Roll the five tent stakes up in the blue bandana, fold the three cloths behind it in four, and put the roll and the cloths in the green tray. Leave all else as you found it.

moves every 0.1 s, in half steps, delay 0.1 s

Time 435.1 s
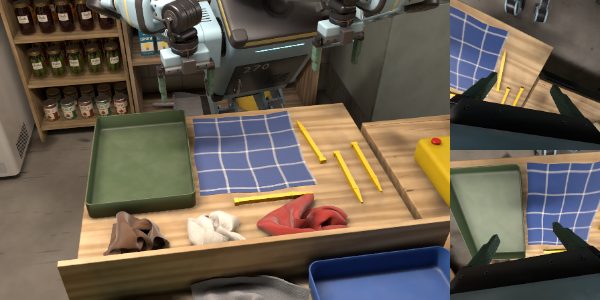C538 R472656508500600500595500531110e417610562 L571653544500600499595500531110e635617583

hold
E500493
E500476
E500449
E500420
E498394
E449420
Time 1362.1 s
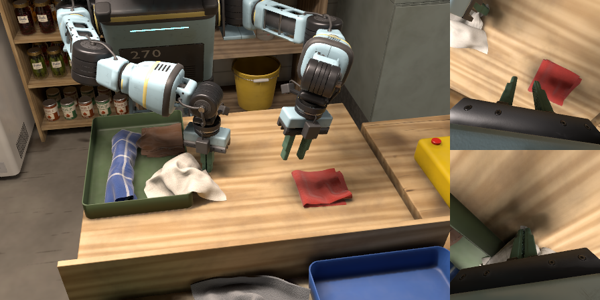C538 R483701490499600500596501472002e412632514 L535673469479598497593520530032e560631546

R498480512 L496500499
R496480516500498498500 L492502501500500500503
R496480518495488495500 L482502500500498498500
R497484522491476491500 L474502498501498494500
R497486526489472488500 L468502500501498494500
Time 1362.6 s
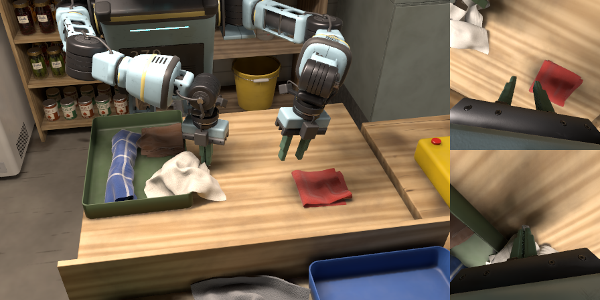C538 R482697494502600497597498478002e406628513 L532674469481598497593519531035e559631545

R497488526489472488500 L464502499503496494500
R497488526489470490500 L462502499503496494500e482490485
R497490526489470490500e468480496 L460504499501498494500
R497494526487470490500 L460504499501496494500
R499496524485470492500 L456506498501496494500
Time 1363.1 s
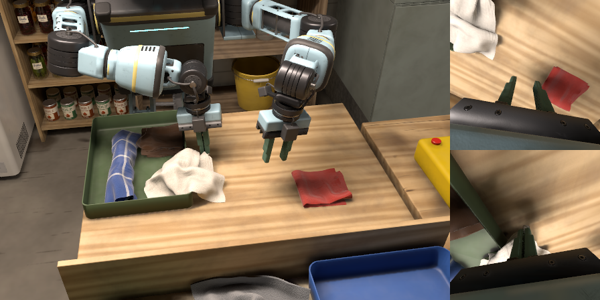C538 R481693501514598489599487506002e397623511 L522674469486599498593513533035e555629542

R497502524487470494500 L454510498501496494500
R497500522485470494500 L452508496501496494500
R497500520485472492500 L454508498501496494500
R500500518487472492500 L454508498501496494500
R498500512492482497500 L458510496501496494500
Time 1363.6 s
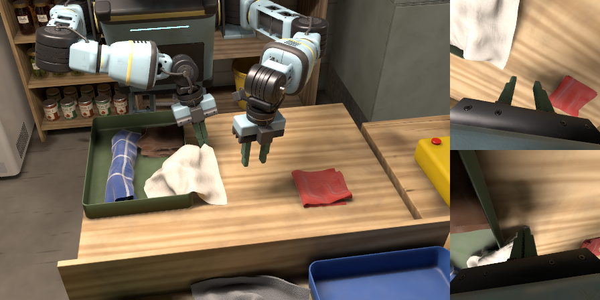C538 R480693507525595480592483535002e392622510 L510677468492600499593508537035e547629537

R499500506496494499500 L464512497501498496500
L466514497501500496500
L468512500501500496500
L480508499
hold
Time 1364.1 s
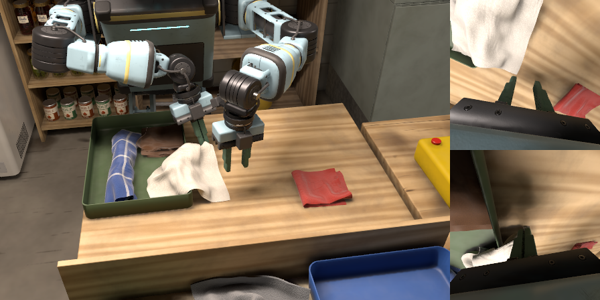C538 R480693508527594479590483540002e391622511 L500680468497600499592503539035e541630534

hold
hold
L489520492500512500500
L478538485500522502500
L472546482498526502500
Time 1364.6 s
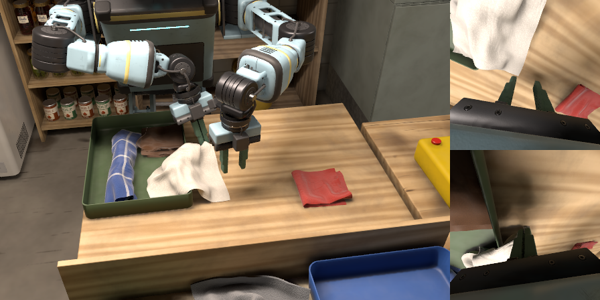C538 R480693509527594479590483540002e391622511 L498683466496600500594504533035e539633532

L478542485498524502500
L483542492498514502500
L491538495e494512497
Re500496500 L494534497
L498530500500500500500
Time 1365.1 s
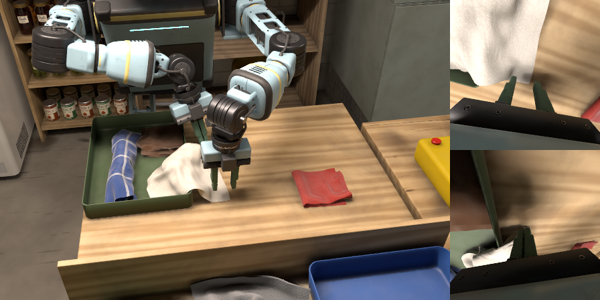C538 R480693508527594479590483540002e391622510 L494693464495600499598505520035e535637531

L498524500
L500522500
L500512500
L500510500
L500506500
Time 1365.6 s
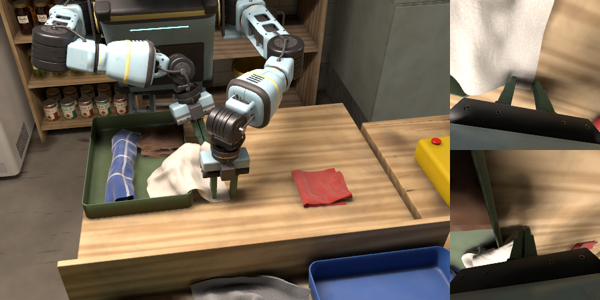C538 R480693508527594479590483540002e392621511 L493699463495600499598505520035e534640531

hold
hold
hold
L500504500500500500496
hold
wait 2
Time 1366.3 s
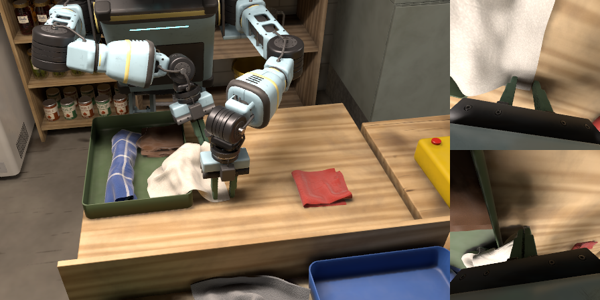C538 R480693509527594479590483540002e392621511 L494700463496600499598504520032e534640531

L498504500502500502495
hold
L496504499
hold
L496504499500502500496
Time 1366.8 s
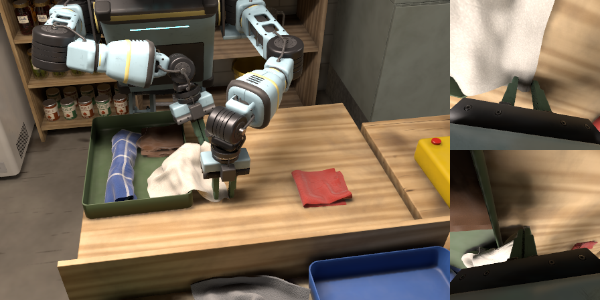C538 R480693509527594479590483540002e392621511 L494700463495600499598505520027e534640531

hold
L496504499500500502500
hold
L496504499500500502495
hold
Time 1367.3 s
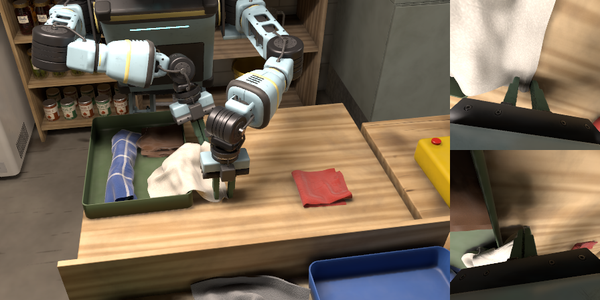C538 R480693509527594479590483540002e392621511 L493700463495600499598505520019e534640531

hold
hold
L496504499500500500496
hold
hold
hold
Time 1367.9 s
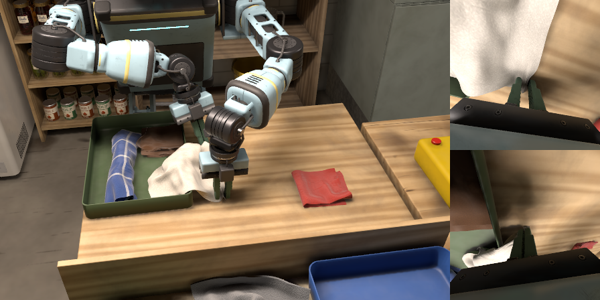C538 R480693509527594479590483540002e392621511 L493700463495600498598505520015e534640531

L500504500500502500496
L498504500
L500504502502500500500
hold
L500504500
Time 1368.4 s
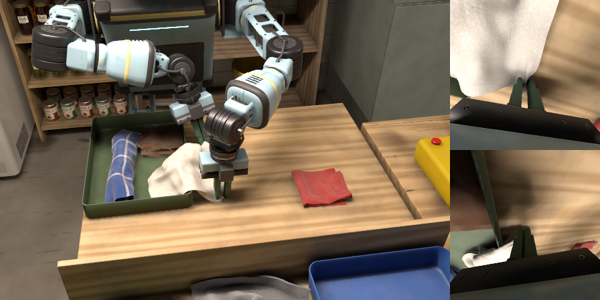C538 R480693509527594479590483540002e392621511 L493700463495600499598505520011e534640531

L500504500500500500496
hold
L500504502
hold
L500504500
L500504500502500498495
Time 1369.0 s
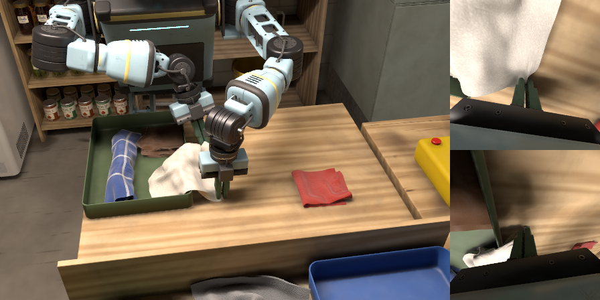C538 R480693509527594479590483540002e392621511 L492700463495600498598506520005e534640531

hold
L498504500500500500500
hold
hold
hold
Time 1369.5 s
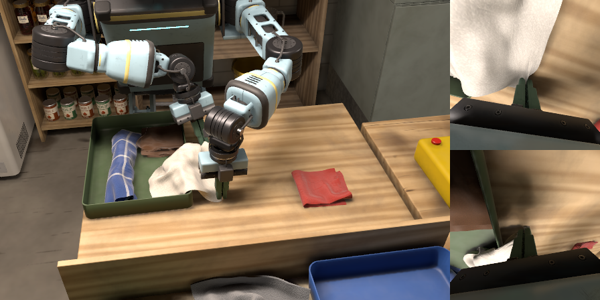C538 R480693509527594479590483540002e392621511 L492700463495600499598505520002e533640530

hold
R502486498498498502500 L508478501505494497500
R503474496496494503500 L516450502511488495500
R503466494496494503500 L520434503511486495500
R503464494497494504500 L524438505511486495500
R505458493497488506500 L532440504508480499500
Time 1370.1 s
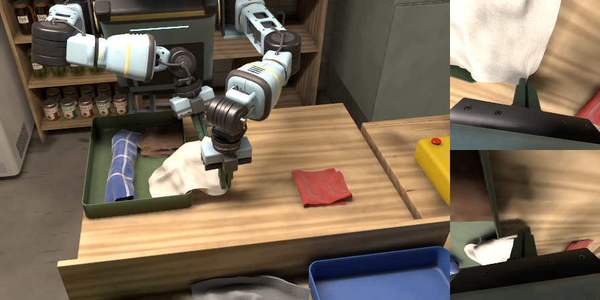C538 R481686507526594477589486544002e392617511 L496688464498600506596500529002e532634530

R503456492499480506500 L537442507506472501500
R503454490499478506500e497478506 L545446510504468501500
R502452488499478506500e497476508 L545444510504470503500e530470514
R503450490499478506500e497480506 L547446510506470503500e526470514
R503450490499478504500e497482506 L547444510504468503500e524472513
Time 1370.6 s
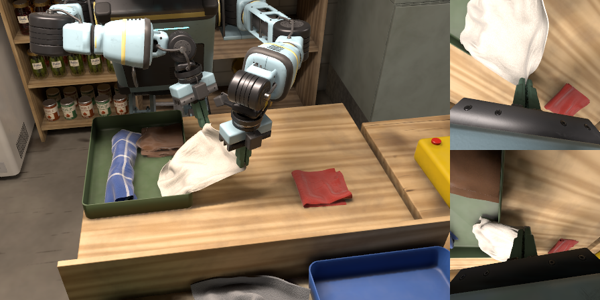C538 R482675505525595481580491559002e392613513 L507674466494599509586501552002e537629532

R503452490499476504500 L545448510504468503500
R502454488499476506500 L545450514504470501500
R504454488499474506500 L540452520504470501500
R504456488501472504500 L535456523502468502500
R504458486501470504500 L537456527502468502500
